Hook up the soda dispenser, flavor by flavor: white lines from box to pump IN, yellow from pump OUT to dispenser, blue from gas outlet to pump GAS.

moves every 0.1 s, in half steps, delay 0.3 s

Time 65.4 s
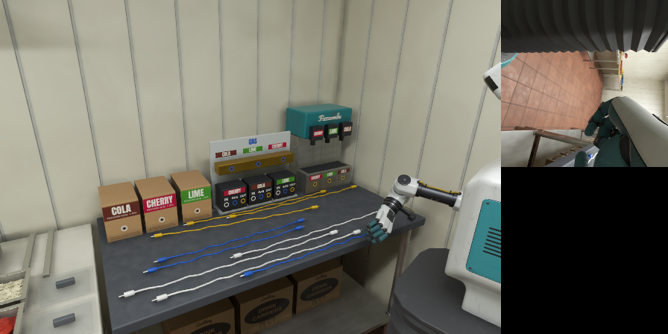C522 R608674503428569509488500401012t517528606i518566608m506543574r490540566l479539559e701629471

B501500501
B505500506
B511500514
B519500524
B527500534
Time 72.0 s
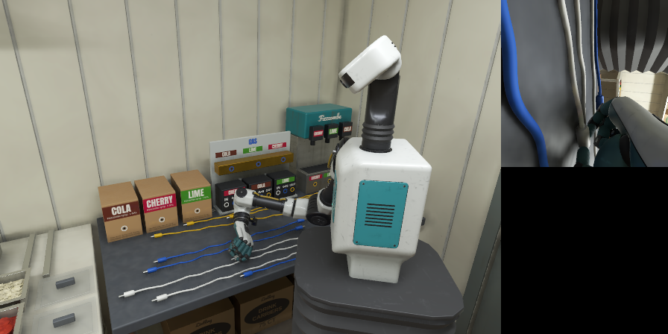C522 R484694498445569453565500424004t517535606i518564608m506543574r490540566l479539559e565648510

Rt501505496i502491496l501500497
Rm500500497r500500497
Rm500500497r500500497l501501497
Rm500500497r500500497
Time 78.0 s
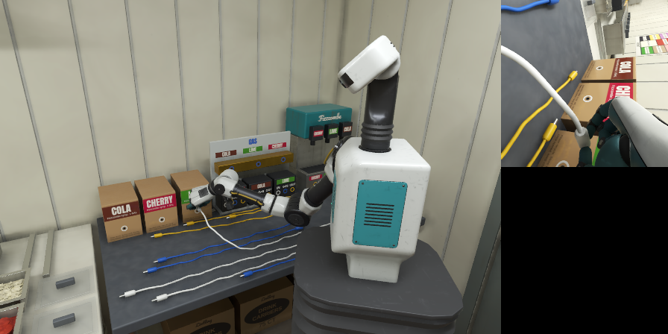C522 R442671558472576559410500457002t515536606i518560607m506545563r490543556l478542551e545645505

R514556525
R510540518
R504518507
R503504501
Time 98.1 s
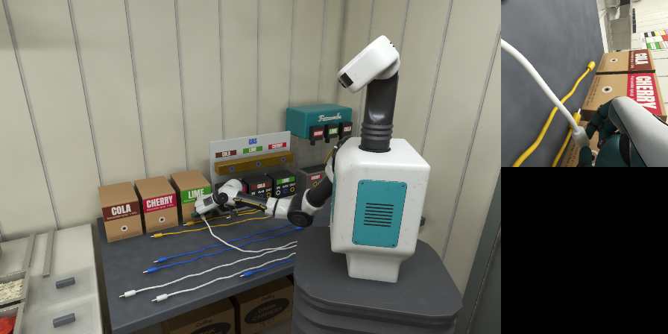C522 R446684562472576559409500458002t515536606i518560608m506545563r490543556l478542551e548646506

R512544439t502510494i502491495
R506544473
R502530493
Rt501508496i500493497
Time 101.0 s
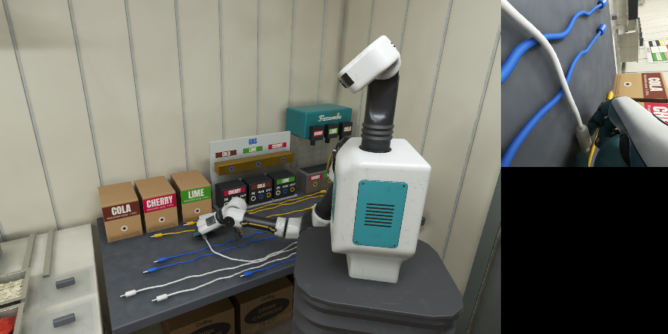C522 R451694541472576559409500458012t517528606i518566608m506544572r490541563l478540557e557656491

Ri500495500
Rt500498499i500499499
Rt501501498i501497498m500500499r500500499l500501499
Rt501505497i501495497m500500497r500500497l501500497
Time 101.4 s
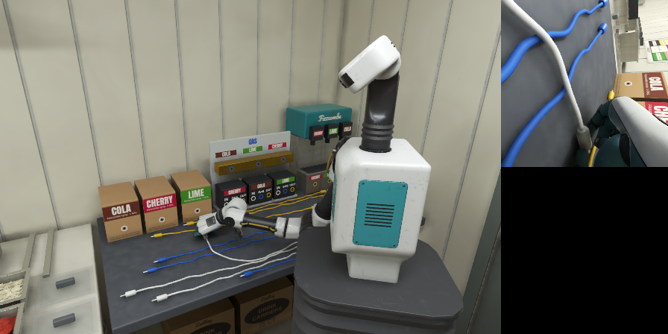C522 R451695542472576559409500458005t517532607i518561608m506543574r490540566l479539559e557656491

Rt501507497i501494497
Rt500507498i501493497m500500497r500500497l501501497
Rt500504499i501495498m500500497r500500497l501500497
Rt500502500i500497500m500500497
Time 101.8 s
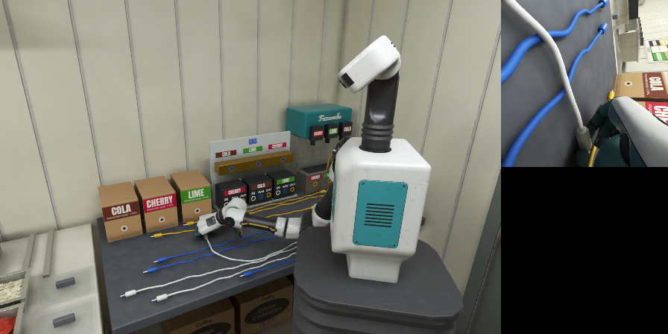C522 R451695542472576559409500458005t518532605i518559607m506543573r490540565l479539558e557656491

Rm500500497r500500497l500500498
hold
Rt500501499i500498499r500500499
Rt500500499i500500499m500500502r500500501l500500501
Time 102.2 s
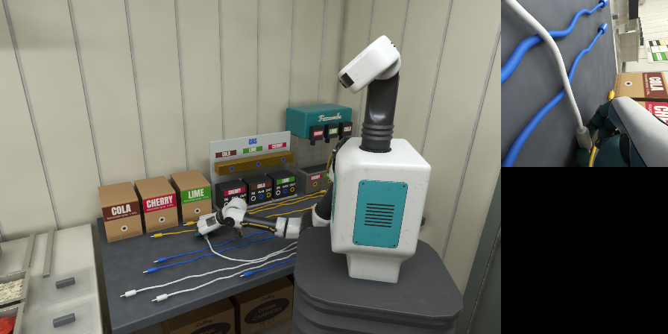C522 R451695542472576559409500458004t518533606i518559608m506544569r490540561l479539555e557656491

Rt500498500i500502500m500500502
Rt500495500i500504499
Rt500495501i500504500
Rt500497500
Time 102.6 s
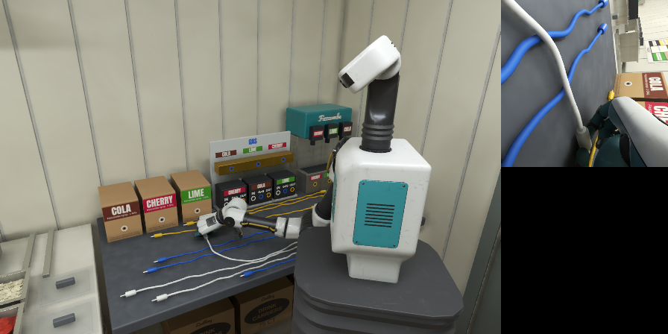C522 R451695542472576559409500458004t518533606i518560608m506543567r490540560l479540554e557656491

R499496498t500498500
hold
R501496496
R505496490t500501500i500499500m500500503r500500503l501500502
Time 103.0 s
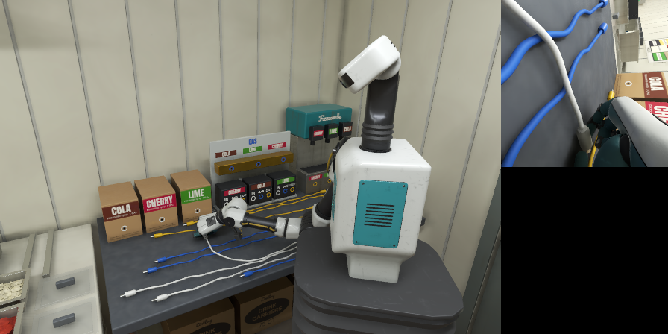C522 R451695542472576559409500458011t517528606i518564607m506543569r490540561l479539555e557656491

R505496490t500505500i500495500m500500506r500500505l500500505
R504496492m500500505
Rt500504500i500495500l500500503
Rt500503500i501495500
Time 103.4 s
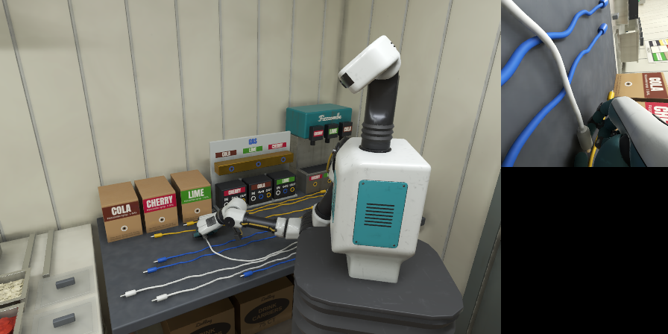C522 R451695541472576559409500458012t518527606i518564608m506543569r490540561l479539555e557656491

Rt500499499i500498499
Rt500502498i501496497m500500498r500500499l500500499
Rt501506497i501494496m500500497r500500497l501500497
Rm500500497
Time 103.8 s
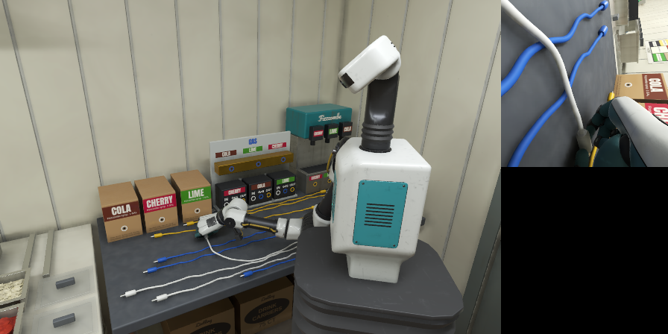C522 R451695540472576559409500458005t518532607i518560608m506543574r490540566l479539559e557656491

Rt500507497i501492497m500500497r500500497
Rt500506497i501493497m500500497r500500497l501500498
Rt500503498i501495498m500500497l500500498
Ri501496498m500500497r500500497l500500498
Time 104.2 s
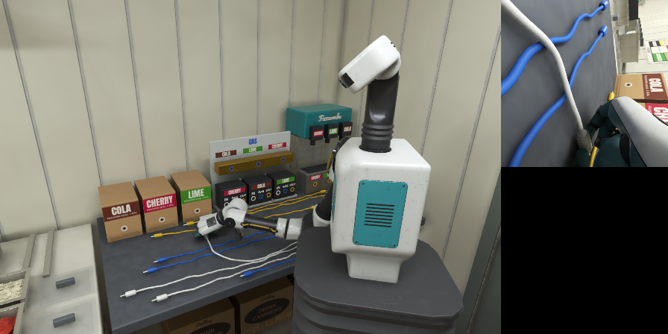C522 R451695540472576559409500458004t518532606i518559607m506543571r490540563l479539557e557656491

Rt500502498m500500497l500500498
Rt500501499i500497499m500500498
Rt500501500i500499500m500500501r500500501l500500501
Rt500498500i500501500m500500502
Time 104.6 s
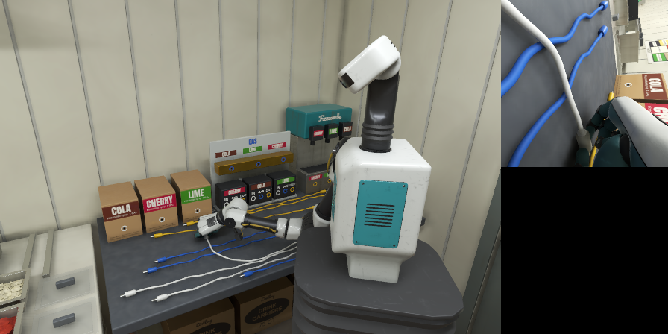C522 R451695540472576559409500458004t518533606i518559608m507543567r490540560l479539555e557656491

Rt500496500i500503500
Rt500494501i500505499
Rt500496500
Rt500499500i499503500
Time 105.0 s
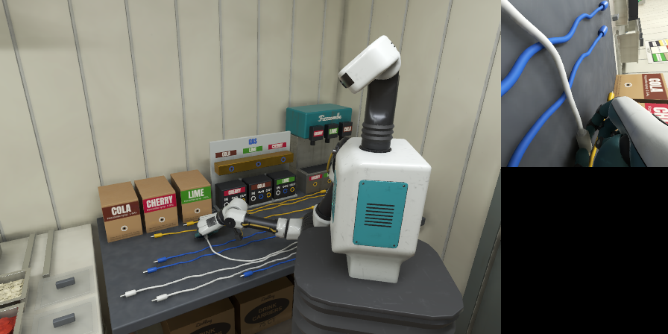C522 R451695540472576559409500458006t518532606i518560608m507543568r491540560l479539555e557656491

hold
R501492497i500501500m500500502r500500502l500500501
R501476497i500501500m500500503l500500502
R501458497m500500504r500500502
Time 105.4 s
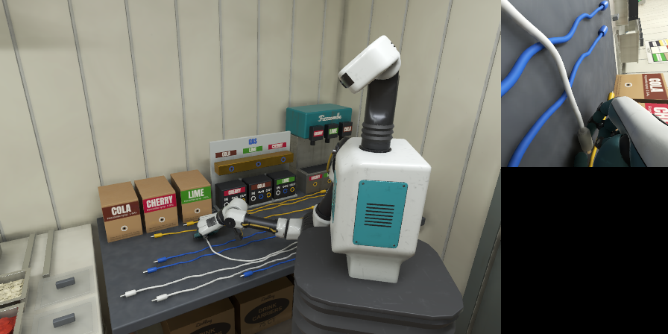C522 R451695540472576559409500458012t518527607i518565608m507543568r491540561l479539555e557656491

R499446498m500500504r500500502l500500502
R499448498r500500502
R499466498l500500502
Rr500500502
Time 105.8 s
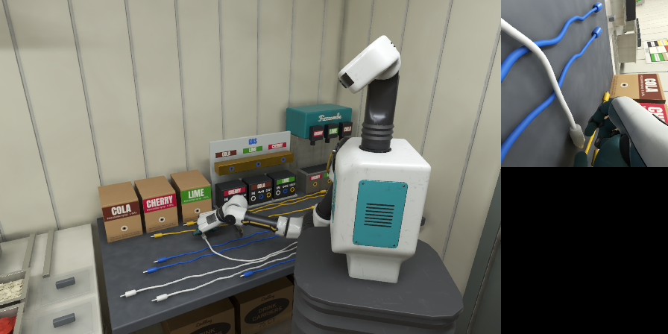C522 R451690540472576559409500458012t518528606i518566608m507543572r491540563l478539557e558656491

Rm500500501
Rr500501501l501500501
hold
R496496493502498499500
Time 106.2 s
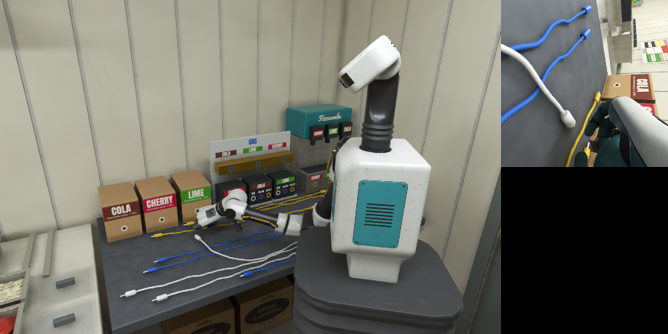C522 R451685540472576559409500458012t518528606i518566608m507543574r491540565l478539559e558656493

R487496485503494501500
R483498480505486503500
R488498483508476504500
R494498489508468506500
R498496492509466508500
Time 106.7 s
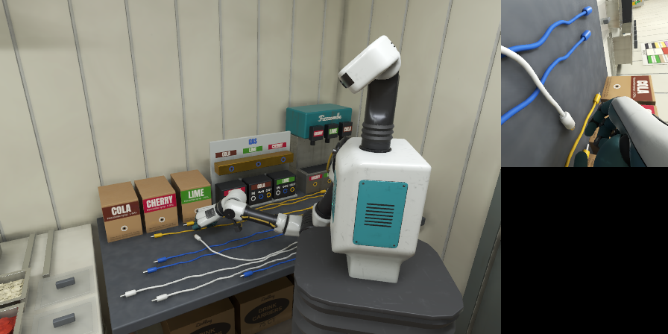C522 R450685539471575559410500457012t518528606i518566608m507543574r491540566l479539560e557656492

R492498488508472506500
R486496481505482503500
R484496482
R490496488
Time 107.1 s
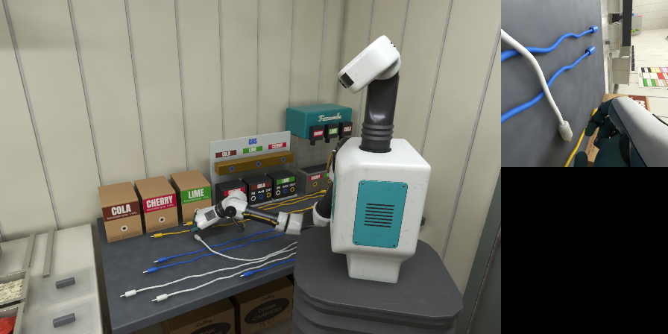C522 R448685537458571556420500440012t518528606i517566608m507543574r491540566l479539560e559655495

hold
hold
hold
hold
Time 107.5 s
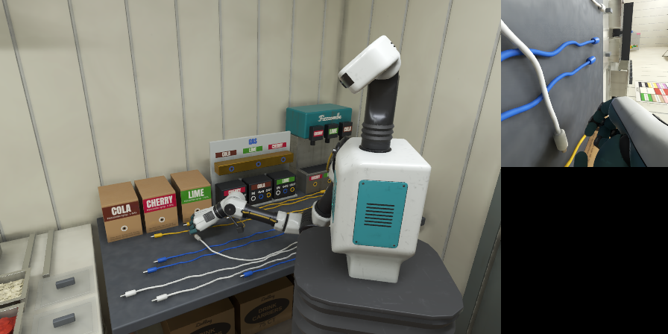C522 R445685534453569554425500434012t518528606i517566608m507543574r491540566l479539560e557655494

R501506497501502502500
R499518498501506502500
R499532498501508502500
R498538501502508499500
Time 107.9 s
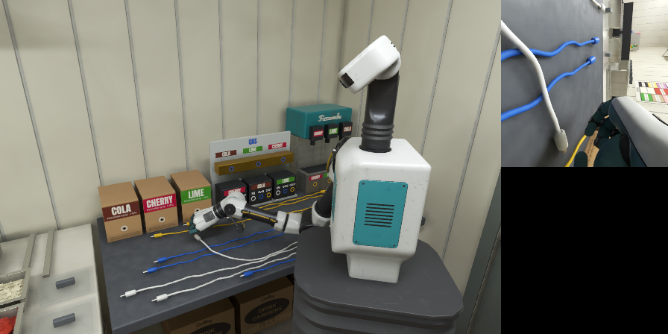C522 R445685534453569554425500434012t518528606i517566608m507543574r491540566l479539560e557655494

R499534498502506499500
R499522498
R501510497
hold
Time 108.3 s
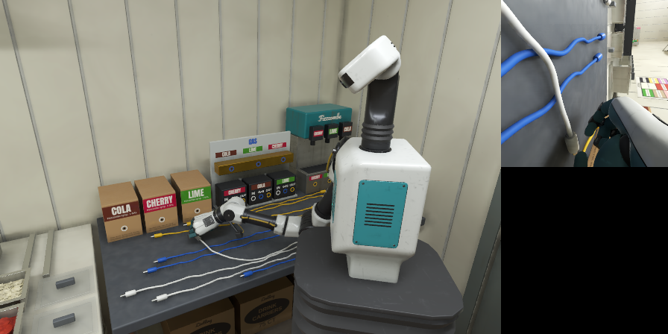C522 R445691535455569556422500437012t518528606i517566608m507543574r491540566l479539560e556656491

hold
hold
hold
R499498498
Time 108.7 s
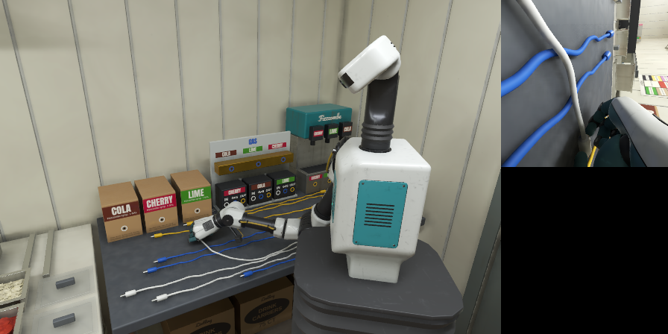C522 R444694535455569558421500438012t518528606i517566608m507543574r491540566l479539560e556656490

R499500498
R499500498
R501500497
R501502497
R501504497
R501496497
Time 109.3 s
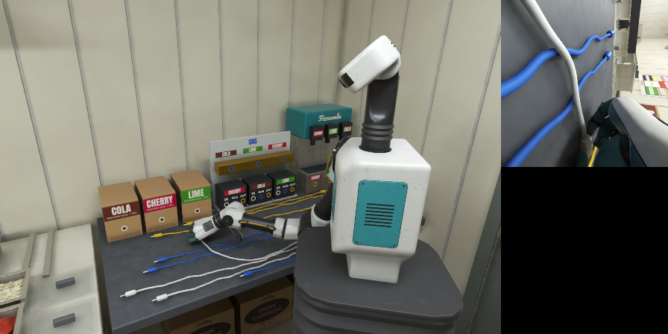C522 R444695535455569558421500438012t517528606i517566608m507543574r491540566l479539560e555656490

hold
hold
hold
hold
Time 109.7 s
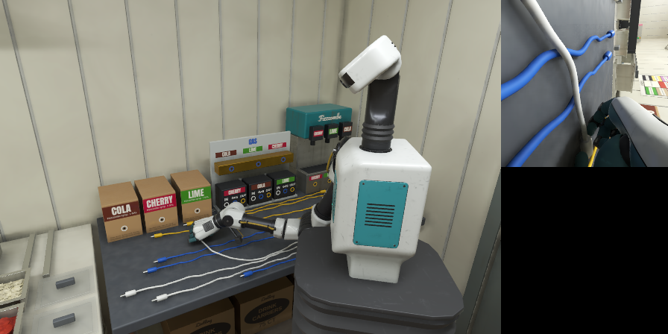C522 R444695535455569557421500438012t517528606i517566608m507543574r491540566l479539560e555656490

hold
Rt500505500i500495500
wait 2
Ri501495500
Ri501495500
Rt500498499i500499499
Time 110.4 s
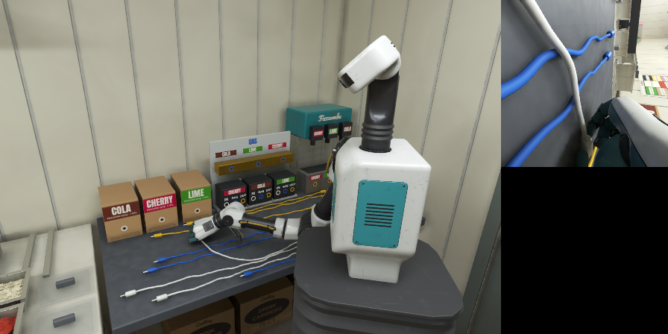C522 R444695535455569558421500438007t517531606i518563608m507543574r491540566l479539560e555656490

R502496499t500501498i500497498m500500498r499500499l500500499
Rt501505497i501495497m500500497r499500497l500500497
Rt501503499i501498499m500500497
Rt500503500i500497499m500500497r500500497
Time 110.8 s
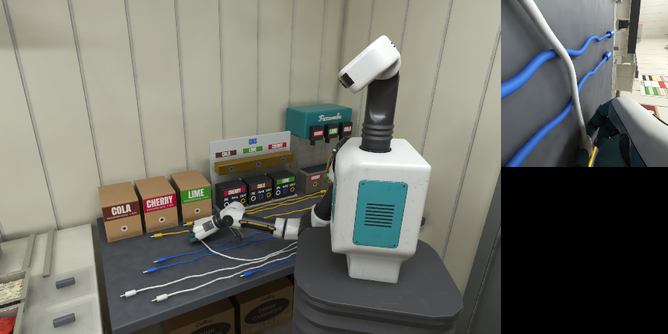C522 R444694535455569558421500438005t517532607i518560608m507543574r491540566l479539560e555656490

Ri500497499m500500497r500500497l501500498
Ri500496499m500500497l501501498
Rm500500497r500500497l500501498
Rt501503498m500500497r500501498l500500498
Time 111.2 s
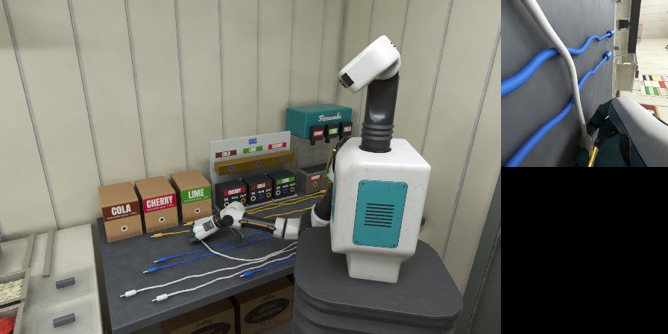C522 R444695535455569558421500438004t518533606i518560608m507543571r490540563l479539557e555656490

R503482495t501506497i501493496r500501498l500500498
R506462492t501507497i502492496m500500497r500501498l500501498
R508436498498504501500t501508497i502491496m500501498r500501498l500501498
R509416508497508499500m500501498r500501498
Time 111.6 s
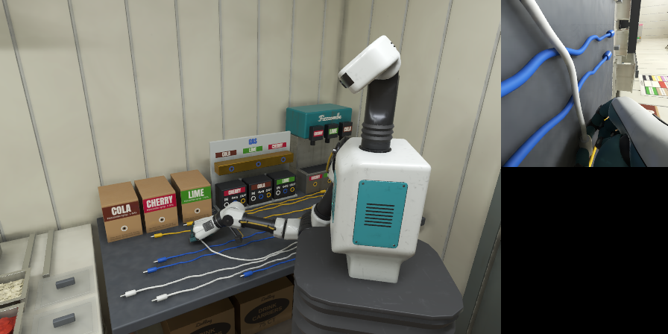C522 R444694535455569558421500438004t518533606i518560608m507543567r490540560l479540554e555656490

R503410530495512497500m500501498l500501498
R498418553492516496500t500508496r500501499
R493428569490520495500
R491430576492522494500
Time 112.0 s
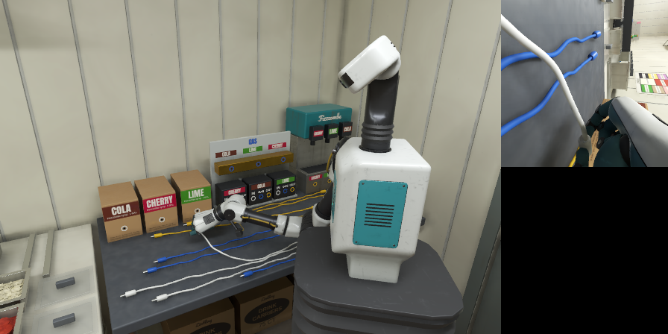C522 R446684535457569558420500440004t518533606i519559608m507544564r490542557l478541552e557656492

R489444577492520496500
R486466576494516495500
R488492561497510497500
R487508540t501508496i501491494
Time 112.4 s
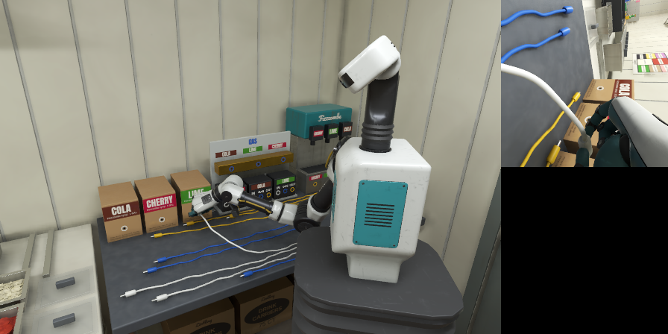C522 R445670548466574559413499451004t517533606i519559609m507545563r490542556l478542551e552650502

R493512519500502500500t502510495i502489493
Rt501508497i501491495r499501499
R501498497
hold
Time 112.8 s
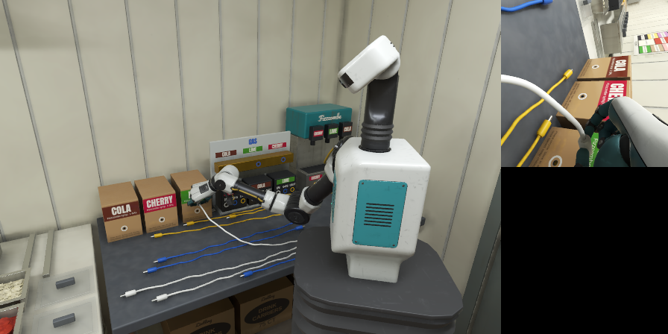C522 R442668560472576559409500458004t517533606i519559609m507545563r490542556l478542551e545644507

Rt501508496
hold
R504508499
R506522498
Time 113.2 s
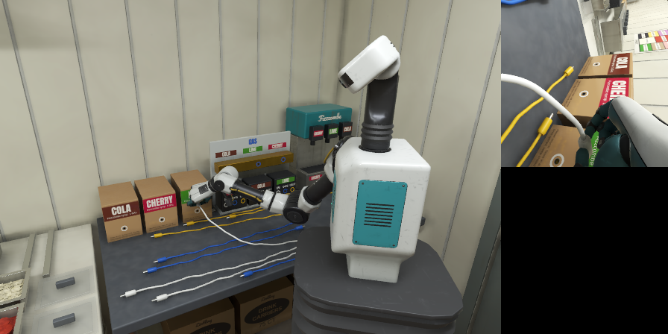C522 R442669561473576559409500458004t518533607i518559608m507545563r489543556l478542551e544644507

R510542499
R511556501503500501500
R511556503
R509542501
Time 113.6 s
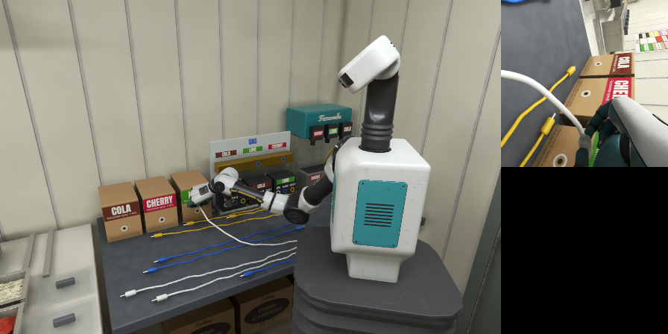C522 R442671561473576559409500458004t518533607i518559608m507545563r489543556l478542551e545644507

R506522500
hold
hold
hold
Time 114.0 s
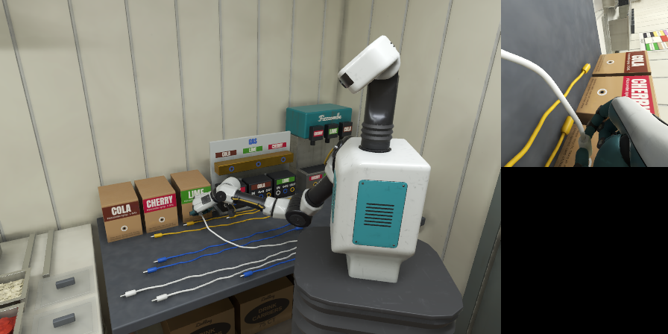C522 R444682562472575559409500458004t518533607i518559608m507545563r489543556l478542551e546646505

R501496497
R500498500503498501500
R497498505505498503500
R498498507508498504500
R498496507508498504500
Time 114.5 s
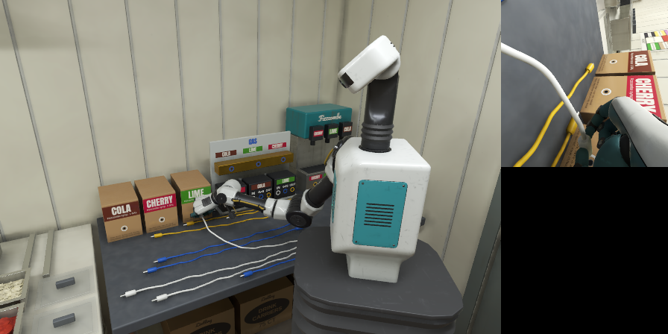C522 R444683562472575560409500458004t518533607i518559608m507545563r489543556l478542551e547646505

R497498505507498502500
R497498505507498502500
R497498505508498504500
R498498507
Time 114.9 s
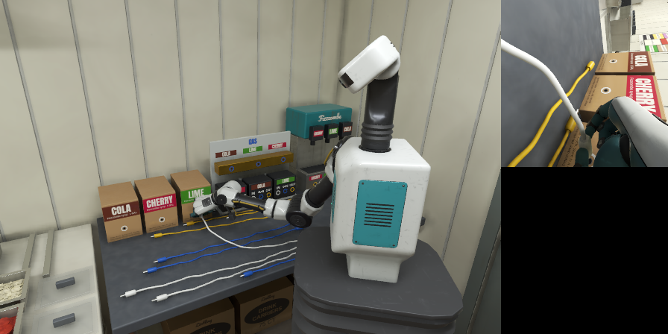C522 R443684564470572562410500456004t518533607i518559608m507545563r489543556l478542551e547646505

R498496507
R496494508503500501500
R498496507
R498496507
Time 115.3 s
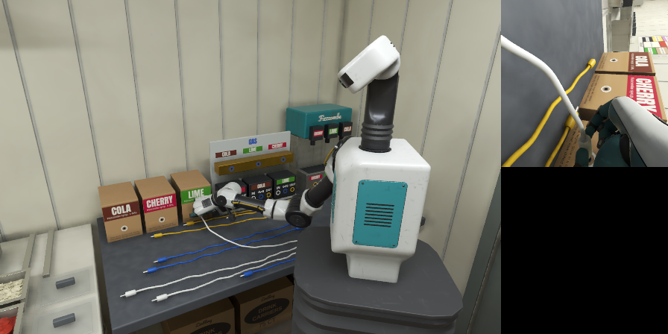C522 R442684566468569565410500456004t518533607i518559608m507545563r489543556l478542551e546646504

R498496507
R498498507
R498498507
R499496509t500509496i502490494
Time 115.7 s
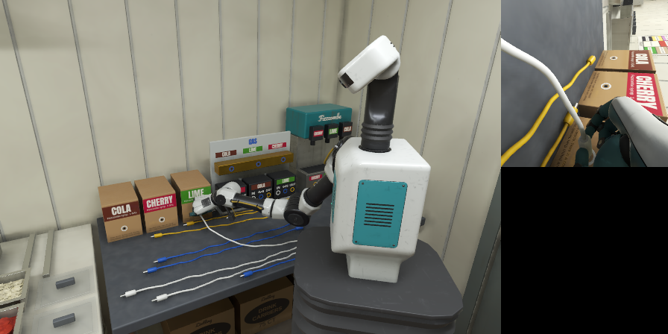C522 R442684568468568565410500455004t518533607i518559608m507545563r489543556l478542551e545645505

R497494509500500500500t500511495i502488493
R497494509t500513494i503487492
R501496497t501515493i503485491
Rt501516492i503485490
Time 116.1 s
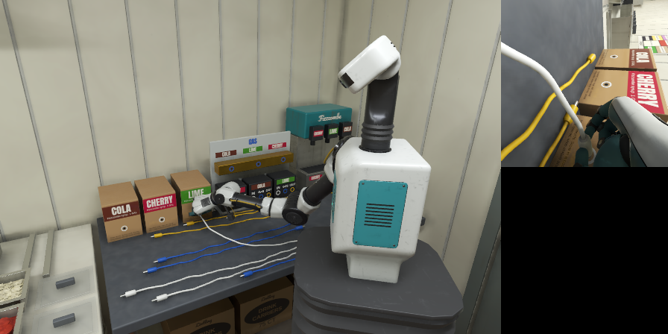C522 R441684569468569565411500455004t518533606i518559608m507545563r489543556l478542551e543644505

R504498492
Ri501485490
hold
hold
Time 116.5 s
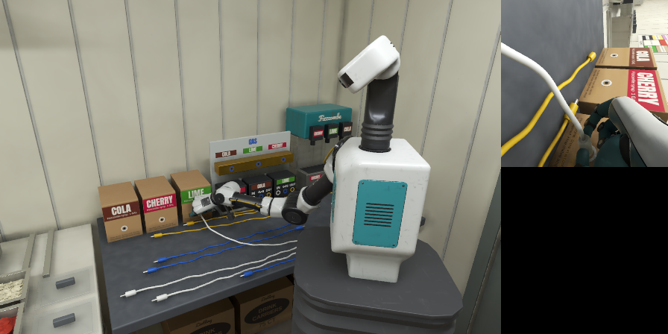C522 R441684569468569565410500455004t517533607i520559608m507545563r489543556l478542551e543644506

R502494499503500501500t503516491i502484489
R499494504505500503500t503517490
R498492507508500504500t503515492i502485490
R497492511508500504500t502513494i501487492
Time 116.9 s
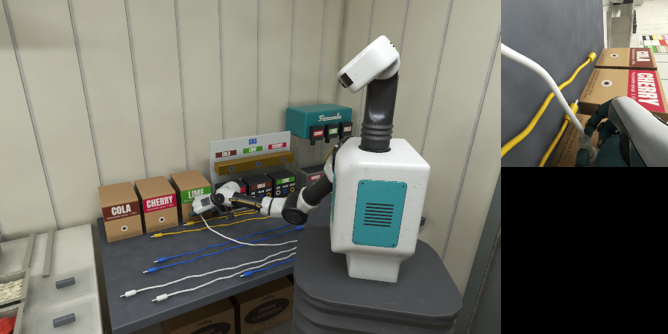C522 R441684569468569565410500455004t517533607i519559608m507545563r489543556l478542551e543644506

R496494514t502515493i502485491
R496492514t501516491i503484489
R498492513t501517491
hold
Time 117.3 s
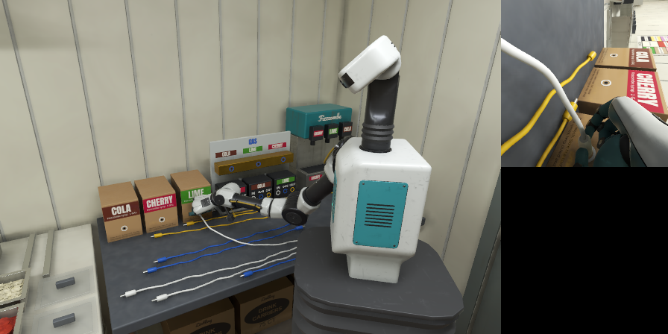C522 R440684570466566567411500455004t519533607i518559608m507545563r489543556l478542551e543644505

hold
Rt499517491
hold
hold
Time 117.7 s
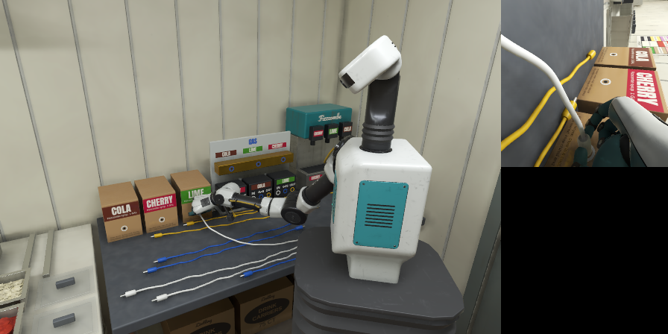C522 R440684570466565567411500455004t520533606i519559607m507545563r489543556l478542551e542643505

R498494513
R497494516
hold
hold
